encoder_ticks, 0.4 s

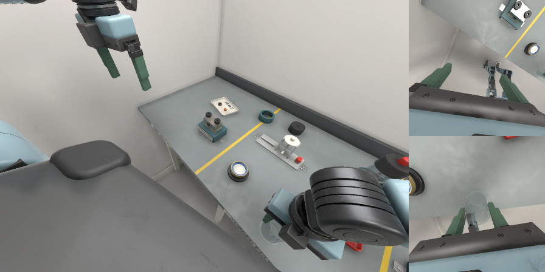R joints 131 28 -105 134 92 -75 117, 323 -85 896, -1 0 -100, -22 -98 0, 51. L joints 21 116 31 116 124 -98 37, 369 381 1128, 0 0 -100, 0 -100 0, 110. Torso joints 390. Base. Camera 187 41 1290, 56 35 -75, 53 -85 0
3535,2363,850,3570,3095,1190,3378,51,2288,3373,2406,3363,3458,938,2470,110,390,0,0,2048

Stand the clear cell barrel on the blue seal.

3561,2304,914,3459,3177,1150,3017,45,2288,3373,2405,3363,3458,938,2470,110,390,0,0,2048
